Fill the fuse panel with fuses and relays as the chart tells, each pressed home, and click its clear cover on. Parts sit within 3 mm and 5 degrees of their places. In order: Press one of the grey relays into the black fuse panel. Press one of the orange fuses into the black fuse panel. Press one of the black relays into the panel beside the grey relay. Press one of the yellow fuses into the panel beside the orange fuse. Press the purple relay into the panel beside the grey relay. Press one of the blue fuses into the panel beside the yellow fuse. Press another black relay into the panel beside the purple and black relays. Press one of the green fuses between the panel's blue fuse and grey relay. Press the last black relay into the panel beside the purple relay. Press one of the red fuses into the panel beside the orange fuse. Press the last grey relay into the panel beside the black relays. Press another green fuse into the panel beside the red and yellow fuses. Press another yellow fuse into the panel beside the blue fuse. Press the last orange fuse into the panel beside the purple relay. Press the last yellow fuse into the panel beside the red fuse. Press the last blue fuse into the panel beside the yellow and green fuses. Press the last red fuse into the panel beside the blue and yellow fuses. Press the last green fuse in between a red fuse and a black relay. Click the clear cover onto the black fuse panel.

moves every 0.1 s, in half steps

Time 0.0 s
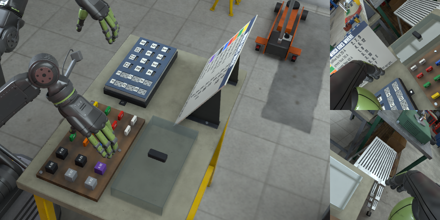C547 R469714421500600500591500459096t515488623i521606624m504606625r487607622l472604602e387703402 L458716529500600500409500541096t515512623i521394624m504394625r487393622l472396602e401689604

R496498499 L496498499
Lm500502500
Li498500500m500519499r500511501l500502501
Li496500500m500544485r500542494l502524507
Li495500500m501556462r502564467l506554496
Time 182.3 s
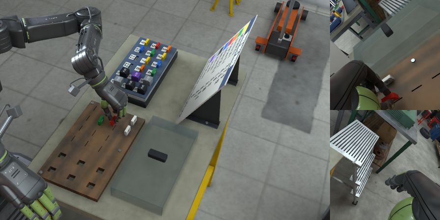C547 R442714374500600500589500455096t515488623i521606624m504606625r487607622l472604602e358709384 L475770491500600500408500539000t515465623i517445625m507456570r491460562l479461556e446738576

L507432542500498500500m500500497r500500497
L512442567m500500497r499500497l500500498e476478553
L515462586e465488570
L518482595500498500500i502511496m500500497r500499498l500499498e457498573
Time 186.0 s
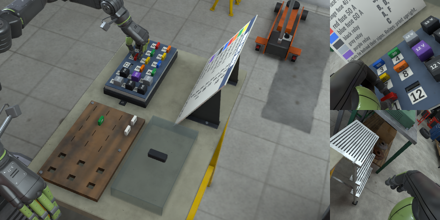C547 R441713374500600500589500455096t515488623i521606624m504606625r487607622l472604602e358709384 L491772573502600499406502534000t515463623i517446625m507455563r490458557l478458552e403735620

L495536502r500499499l500500499
L497536503i507534479
L497534503
L497518501
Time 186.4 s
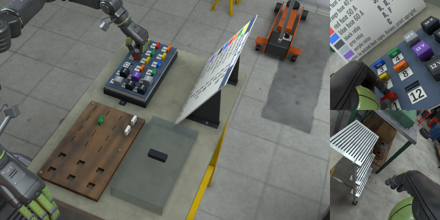C547 R441713374500600500589500455096t515488623i521606624m504606625r487607622l472604602e358709384 L491772573503600499406503534000t515463623i517446625m507455563r490457556l478458551e403735621

L497504501
L497502501
L497502501
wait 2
L497500501t503474489i505527486
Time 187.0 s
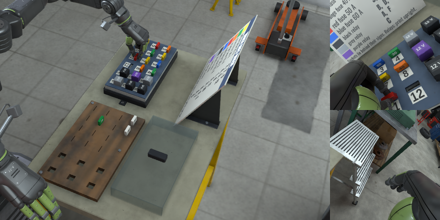C547 R442713374500600500589500455096t515488623i521606624m504606625r487607622l472604602e358709384 L491772573501600499406501534000t515463623i517446625m507455563r490457556l478458551e403735620

L497496501t501491497i502510496
L497492501t500501500i500499500
L498486499t500503500i499497500
L497468497t500505500i499496500
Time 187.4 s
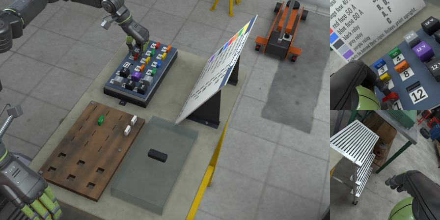C547 R442713374500600500589500455096t515488623i521606624m504606625r487607622l472604602e358709384 L491770573500600500406500534002t515466623i516443626m507455563r490457556l478458551e404735620

L494454489t500508500i499491499m500502503r500502503l501502504
L485458462t500506501i499491500m500502505r500501503l500501503
L477466435500502500500t500503501i499494500m500501508r500502507l501502506
L470480415r500500504l500500503
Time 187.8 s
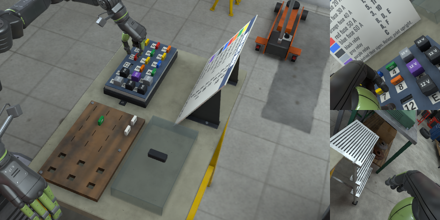C547 R442713374500600500589500455096t515488623i521606624m504606625r487607622l472604602e358709384 L487762563500600500406500535011t515472624i515434625m507457569r490459561l478460556e407735618

L466490407m500500504r500500504l500500503
L465496404m500500502r500500502l500500502
L464498401500502500500m499500502r500500502
Re500498500 L464498401m499500502e551496464
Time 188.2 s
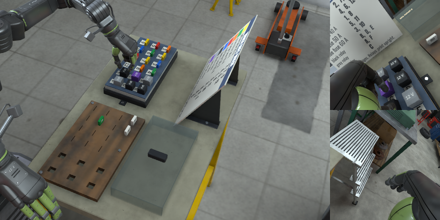C547 R442713374500600500589500455096t515488623i521606624m504606625r487607622l472604602e358709384 L480762541500600500407500536011t515472624i515434625m506457573r490459564l478460558e417736613

L464496401500502500500m500499502r500500502l501500501
L463494403500502500500r500501501
L463498403499502502500r500501501
L464498401
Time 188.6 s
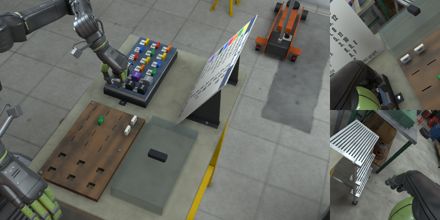C547 R442713374500600500589500455096t515488623i521606624m504606625r487607622l472604602e358708384 L472762520500600500407500537012t515472624i515434625m507456574r490460566l479460559e430735602

L464500401500502500500
L463504403e555492423
L466512409500502500500e547492426
L474524431
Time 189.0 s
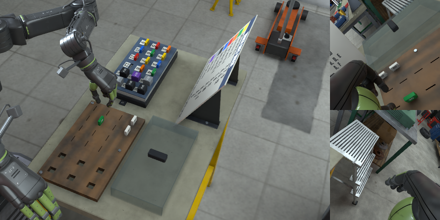C547 R442713374500600500589500455096t515488623i521606624m504606625r487607622l472604602e358708384 L465764499500600500408500538012t515472624i515434625m507456574r490460566l479460559e442734585

L483536457
L490534481
L495526496
L497514501
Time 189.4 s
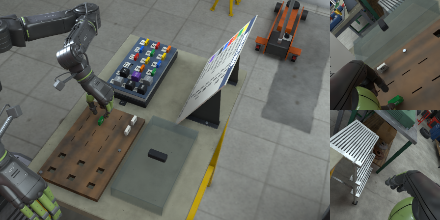C547 R442713374500600500589500455096t515488623i521606624m504606625r487607622l472604602e358708384 L464771495499600501407499538012t515472624i515434625m507456574r490460566l479460559e445737580

hold
hold
L497514501t500495500i500504500
L499530504
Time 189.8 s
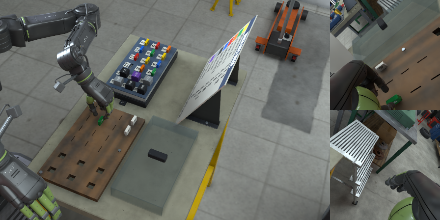C547 R442713374500600500589500455096t515488623i521606624m504606625r487607622l472604602e358708384 L464774495499600500408499538009t515470624i515436625m507456574r490460566l479460559e445738580

L499530504i501505500
L497518501t500496500i501505500
Lt500496500i501505500
L497500501t500496500i500505500
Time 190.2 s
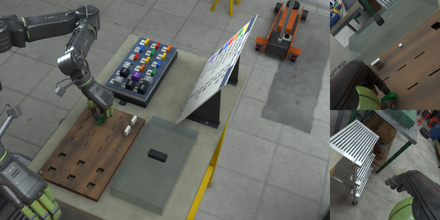C547 R442714374500600500589500455096t515488623i521606624m504606625r487607622l472604602e358708384 L464777495499600500407499538001t515465624i516442626m507456574r490460566l479460559e444740581

Lt500496500i500505500
L499498502t500499500i500501500
Lt500495498i501505498m500500499r500500499
L500496500t501491496i502509496m500500497r500500497l500500498
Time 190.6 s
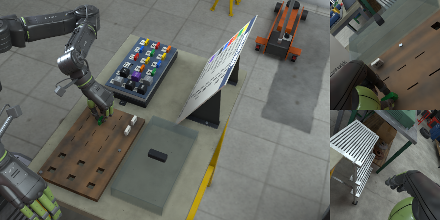C547 R442714374500600500589500455096t515488623i521606624m504606625r487607622l472604602e358708384 L464777495499600500407499538000t515464624i516443626m507456574r490460565l479460559e444740581

L500482500t501489496i502511496
L499462502m500500497r500500497l501500497
L500446506m500500497r500500497
L501434513m500500497l501499498
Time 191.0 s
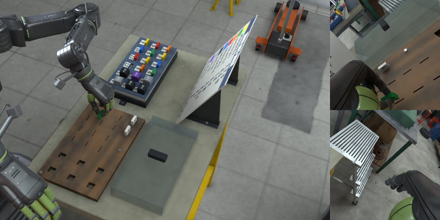C547 R442714374500600500589500455096t515488623i521606624m504606625r487607622l472604602e358708384 L464769496500600500408499538000t515463624i517444625m507456570r490460562l479460556e444737581

L511432537m500500497r500500497l500500498
L521440560e474476550
L525460577m500500497r500500497l500500498
L527480588500498500500
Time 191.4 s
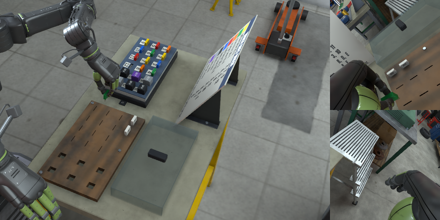C547 R442713374500600500589500455096t515488623i521606624m504606625r487607622l472604602e358708383 L469758510500600500407500538000t515463624i517444625m507456567r490460559l479460553e439733590

L530494592
L530498592m500500497r500499498l500499498
L528498591500498500500
L528498591
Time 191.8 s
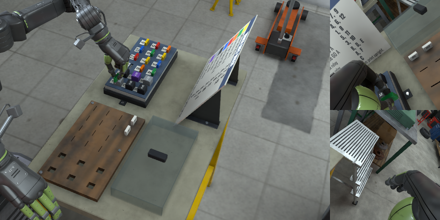C547 R442713374500600500589500455096t515488623i521606624m504606625r487607622l472604602e358708384 L476758531499600500407499537000t515463624i517444625m507456564r491459557l478459551e427735605

L528498591m500499499r499498499l500499499
L528498591
L529500589501498498500
L528504587
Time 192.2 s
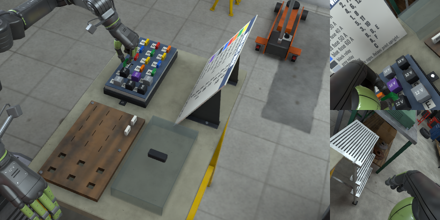C547 R442713374500600500589500455096t515488623i521606624m504606625r487607622l472604602e358708384 L482758551500600500407500536000t515463624i517444625m507455563r490457556l478458551e415735614

L523512572
L517518554
L506522528
L500520511
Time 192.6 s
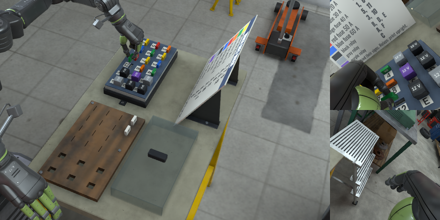C547 R442713374500600500589500455096t515488623i521606624m504606625r487607622l472604602e358708384 L486763561500600500407500536000t515463624i517444625m507455563r490457556l478458551e408735618

L497510501
hold
hold
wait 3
L497496497
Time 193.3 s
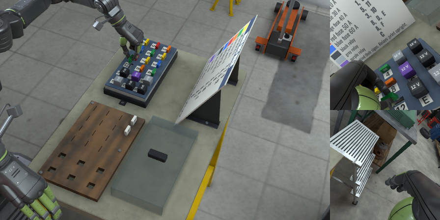C547 R442713374500600500589500455096t515488623i521606624m504606625r487607622l472604602e358708384 L486764561500600500407500536000t515463624i517444625m507455563r490457556l478458551e408735618

hold
hold
hold
L498504499
L498512499
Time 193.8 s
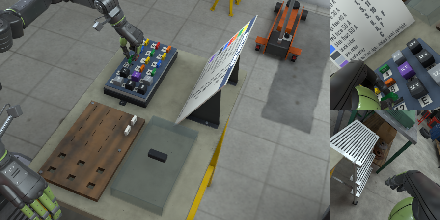C547 R442713374500600500589500455096t515488623i521606624m504606625r487607622l472604602e358708384 L486765561500600500407500536000t515463624i517444625m507455563r490457556l478458551e408735618

L498520499
L498522499
L496520499
L496514499
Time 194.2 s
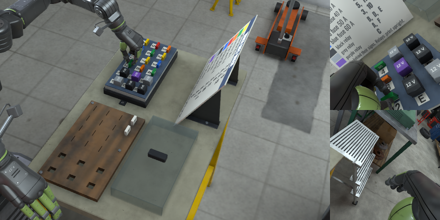C547 R442713374500600500589500455096t515488623i521606624m504606625r487607622l472604602e358708384 L486769561500600500407500536000t515463624i517444625m507455563r490457556l478458551e407735619

L497508501
hold
hold
hold
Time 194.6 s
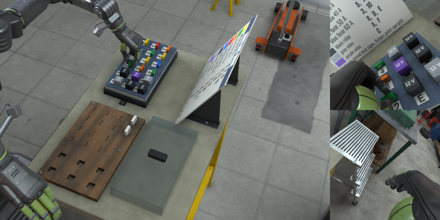C547 R442713374500600500589500455096t515488623i521606624m504606625r487607622l472604602e358708384 L486770561500600500407500536000t515463624i517444625m507455563r490457556l478458551e406735619

L497504501t503481493i503519492m500500501r500500501l501501501
L497508503t505470486i506530484
L497522503t505466482i507534480l500500501
L495534502r500499499
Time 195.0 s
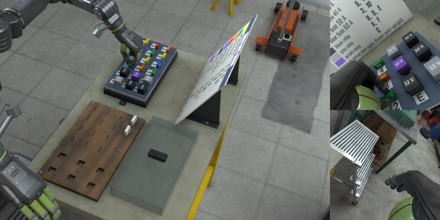C547 R442713374500600500589500455096t515488623i521606624m504606625r487607622l472604602e358708384 L486772561501600500407501536000t516461623i516444625m507455564r490458557l478459552e406735619

L495536502m500500499l500499499
L497536503t504467482
hold
L497532503
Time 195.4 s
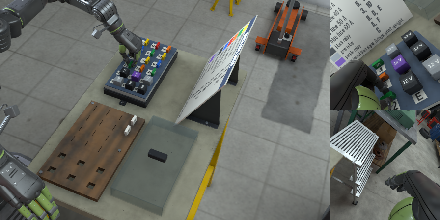C547 R441713374500600500589500455096t515488623i521606624m504606625r487607622l472604602e358708384 L485772561503600499407503536000t515461623i516444625m507455563r490457556l478458551e405735620

L499518502
L499504502
L499500502
hold
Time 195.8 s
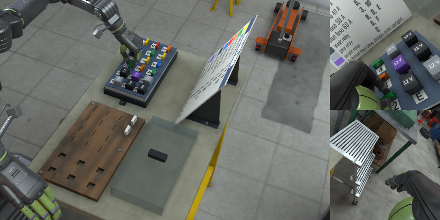C547 R442714374500600500589500455096t515488623i521606624m504606625r487607622l472604602e358708384 L485772561501600500407501536000t515461623i516444625m507455563r490457556l478458551e406735619

hold
L497500501t503474488i505526487
L499496502t501491497i502510497
L499492502t500501500i500499500
L498484499t500503500i499497500
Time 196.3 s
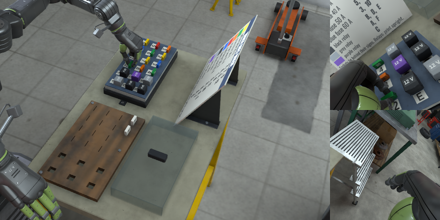C547 R442713374500600500589500455096t515488623i521606624m504606625r487607622l472604602e358708384 L485771561500600500407500536000t516463624i516442626m507455563r490457556l478458551e406735619

L498464499t500505499i499496499
L499450493t500517500i499483499m500502503r500502504l500502503
L505452465t499528501i499472500m500501503r500501503l500501503
L514462434t500530501i500471500m499501508r500502507l501502506
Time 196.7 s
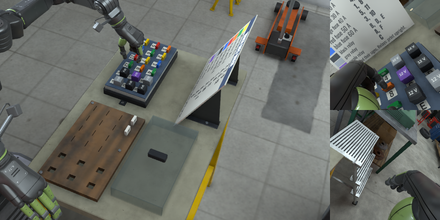C547 R442713375500600500589500455096t515488623i521606624m504606625r487607622l472604602e358708384 L486762556500600500407500536030t515484624i515421625m507456565r490458559l478459553e410735617

L520476413i500481500m499499507r500500504l501501503
Re502500501 L523488401i500492500m500500506r500500504e576498446
L525496396t500503500m500500504r500500502l500500502
L524496398r500500502
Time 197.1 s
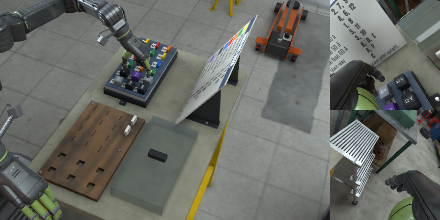C547 R442714374500600500589500455096t515488623i521606624m504606625r487607622l472604602e358708384 L492760534500600500407500536051t515498624i515408625m506456573r490459564l478460557e426735605

L520498396r500500502
L521498399498502499500l500500502
L521498399r500501501
L521498399r500501501e549492416
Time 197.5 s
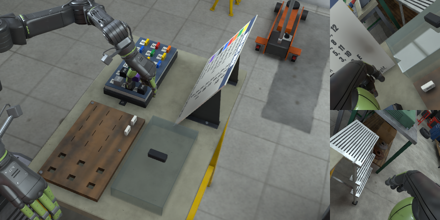C547 R442713374500600500589500455096t515488623i521606624m504606625r487607622l472604602e358708384 L498760512499600500407499536051t515498624i515408625m506456574r490459565l478460559e440735588

L523498399l501501501e544490412
Re500504500 L523498399e535490408
L521498399
L521498399501502498500
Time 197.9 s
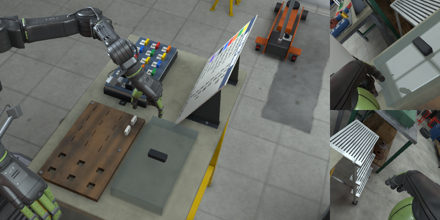C547 R442714374500600500589500455096t515488623i521606624m504606625r487607622l472604602e358709383 L503760489499600500407499537051t515498624i515408625m506456574r490460566l479461560e449733568

L523496399
L523498401
L523498401
L522500403
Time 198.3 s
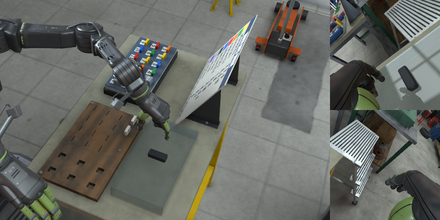C547 R442714374500600500589500455096t515488623i521606624m504606625r487607622l472604602e358709384 L509760466499600500407499537051t515498624i515408625m506456574r490460566l479461560e451731544

L518506419
L514514439
L508520469
L503520493
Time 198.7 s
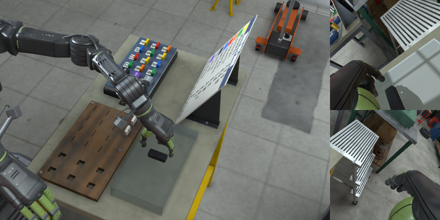C547 R442714374500600500589500455096t515488623i521606624m504606625r487607622l472604602e358709384 L512764455499600500407499537051t515498624i515408625m506456574r490460566l479461560e449731528

L501512503
L499502504
hold
hold
hold
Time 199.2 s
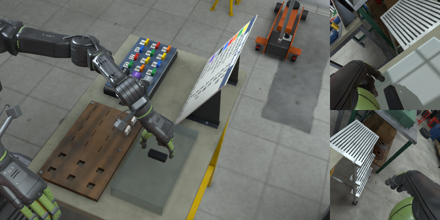C547 R442714374500600500589500455096t515488623i521606624m504606625r487607622l472604602e358709384 L512765455500600500407500537051t515498624i515408625m506456574r490460566l479461560e449732528

hold
L499498504
L500498504
hold
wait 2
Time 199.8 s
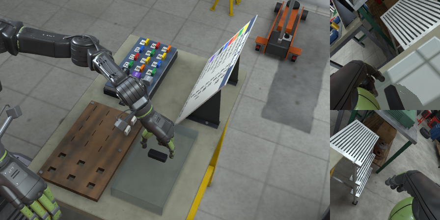C547 R442714374500600500589500455096t515488623i521606624m504606625r487607622l472604602e358709384 L512765455500600500407500537051t515498624i515408625m506456574r490460566l479461560e449733529

L497514503500502500500t500495500i500505500e501504503
L497528503e501510507
L500528504500502500500t500495500i500505500
L501516503t500495500i500505500
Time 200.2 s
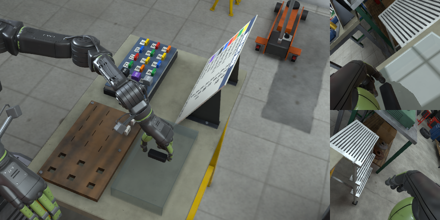C547 R442713374500600500589500455096t515488623i521606624m504606625r487607622l472604602e358708384 L512770455500600500408500539044t515494624i515413625m506456574r490460566l479461560e450734530

L499508504t500495500i500505500
Li500505500
Lt500496500i500501500
Lt500496500
Lt500501500
Lt501491499i501512499m500500499r500500499l500499499
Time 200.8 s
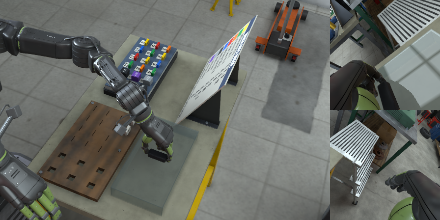C547 R442714374500600500589500455096t515488623i521606624m504606625r487607622l472604602e358709383 L512771455500600500408500539037t515489624i515417625m506456574r490460566l479461560e450735530

Lt501480497i502523497m500500497r500500497l500500497
Lt502471495i503530495l501500497
Lm500500497r500500497l501500497
L497496501t502469494i503530494m500500497r500500497l501499497
L497484501m500500497
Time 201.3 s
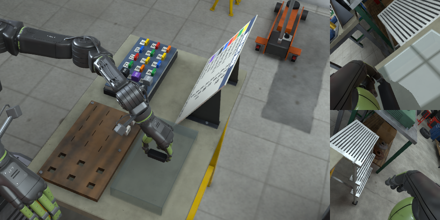C547 R442714374500600500589500455096t515488623i521606624m504606625r487607622l472604602e358709383 L512771455500600500408500539035t515488624i515419625m506456570r490460562l479461556e450735530

L499470502m500500497r500500497l500500498
L499450502m500500497r500500497l500500498
L497434503
L487424506m500500497r500499498l500499498
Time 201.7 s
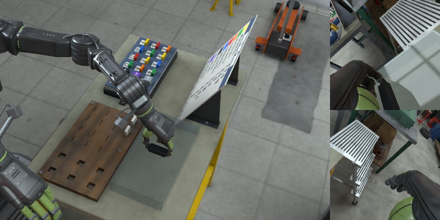C547 R442714374500600500589500455096t515488623i521606624m504606625r487607622l472604602e358709383 L512762456500600500408500539035t515488625i516419626m506456566r490460559l479460553e449731529

L472422510
L445446523e505478545
L421472535m500499498r499499499l500499499e510492567
L413488545e508504577
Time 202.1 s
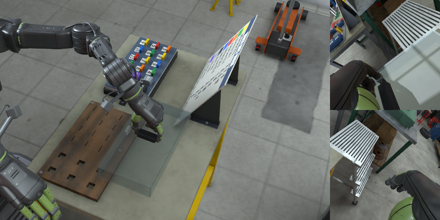C547 R442714374500600500589500455096t515488623i521606624m504606625r487607622l472604602e358709383 L501751460500600500408500539035t515487625i516419626m506456564r490459557l479459552e450726538

L413496549e505508573
L420494558r500499499e501504572
L429500570e497508577
L445498583499500502500e492508583
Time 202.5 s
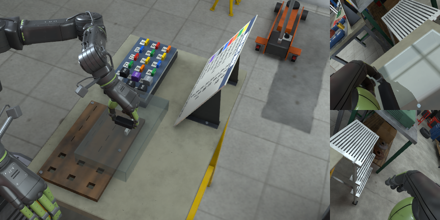C547 R442714374500600500589500455096t515488623i521606624m504606625r487607622l472604602e358709384 L483751472501600500408501539035t515488625i516419626m506455563r490458556l478459551e451727555

L461498592e486506587
L476498598
L488496599
L501498600
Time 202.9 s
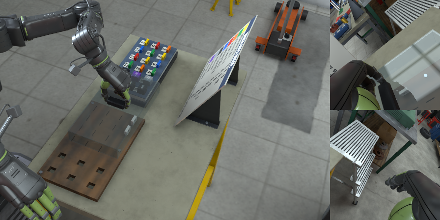C547 R442713374500600500589500455096t515488623i521606624m504606625r487607622l472604602e358709384 L478751493501600499408501539035t515488625i516419626m506455563r490458556l478459551e446729575

L508498598
L515496597
L519496596
L525496594
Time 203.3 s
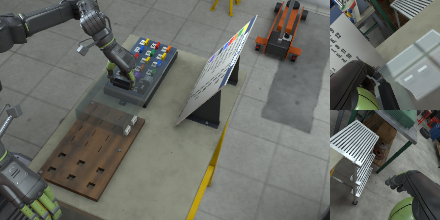C547 R442713374500600500589500455096t515488623i521606624m504606625r487607622l472604602e358709384 L481751515500600499408500539035t515488625i516419626m506455563r490458556l478459551e437732593

L528496596t504469493r500499499
L529496594
L530496592
L529496594
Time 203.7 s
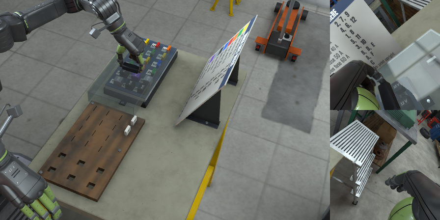C547 R442713374500600500589500455096t515488623i521606624m504606625r487607622l472604602e358709384 L488751536500600499408500539035t517487625i516419626m506455563r490457556l478459551e427734604

L530496592
L527496584
L521496571t501470493
L515496558
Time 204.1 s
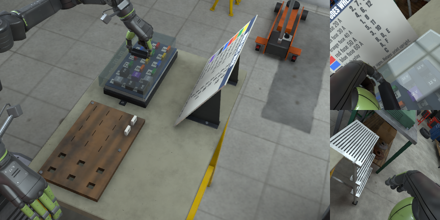C547 R442713374500600500589500455096t515488623i521606624m504606625r487607622l472604602e358709384 L494752555500600499408500539035t517487625i516419626m506455563r490457556l478459551e420735610

L513494544
L508494529
L503494519
L501496509
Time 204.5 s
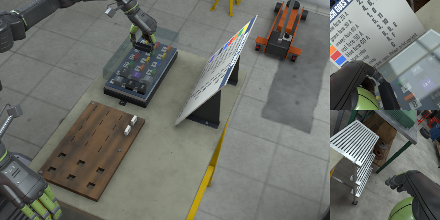C547 R442713374500600500589500455096t515488623i521606624m504606625r487607622l472604602e358709384 L496751562500600499408500539035t516487624i516419626m506455563r490457556l478459551e418735612

hold
hold
hold
hold
